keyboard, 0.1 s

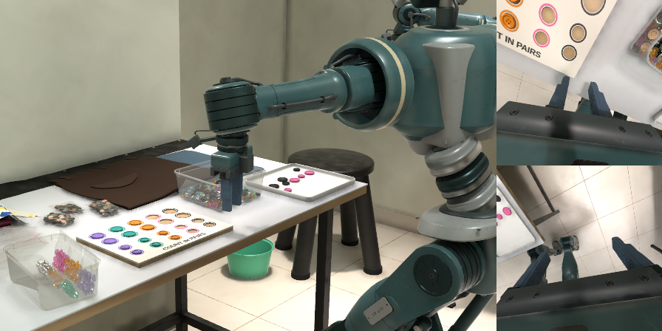R 420 381 1998, 0 100 0, 78 0 62, 110. L -31 542 1529, 0 100 0, 45 0 90, 35. Base. Camera 602, 0 29 96, 100 -1 0

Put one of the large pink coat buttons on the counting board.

L> d16 w17 q2
